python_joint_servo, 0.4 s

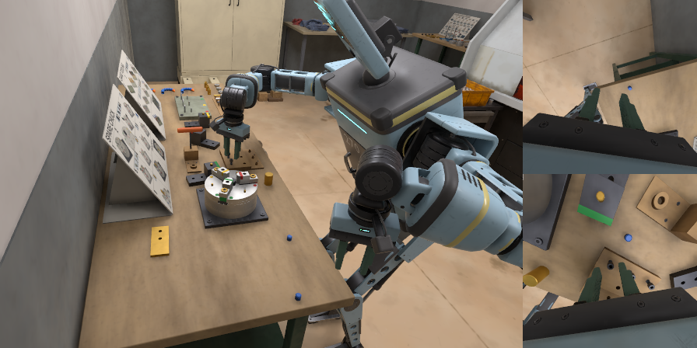R joints 109 53 -81 115 84 -93 18, 466 -245 62, 1 -1 -100, 68 -73 1, 31. L joints 130 84 -83 120 -80 105 -83, 383 428 182, 0 0 -100, 87 -49 0, 36. Torso joints 381. Base. Camera 714 813 661, -28 -80 -53, -96 28 8
right.servo_j([1.898, 0.920, -1.421, 2.000, 1.469, -1.625, 0.321])
right.gripper.move(0.031)
left.servo_j([2.271, 1.475, -1.457, 2.087, -1.393, 1.831, -1.450])
left.gripper.move(0.036)
torso.move(0.381)
base.move(0.000, 0.000, 0.000)

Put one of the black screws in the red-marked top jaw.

right.servo_j([1.861, 0.921, -1.436, 1.993, 1.430, -1.593, 0.312])
